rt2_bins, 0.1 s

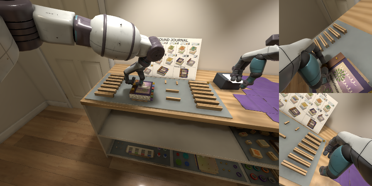R 742 -352 172, 0 0 -100, 100 0 0, 40, tips 22 28 153, 30 88 154, 6 88 154. L 789 145 58, -1 -5 -100, -12 -99 5, 3, tips 24 -41 132, 27 -74 135, 8 -54 88. Base. Camera 266 15 412, 78 15 -61, 18 -98 0

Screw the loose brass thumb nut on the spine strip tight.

0 128 128 128 128 128 128 169 128 128 128 128 128 128 128 128 128 129 128 128 129 128 83 255 128 128 128 128 128 128 128 128 127 128 128 128
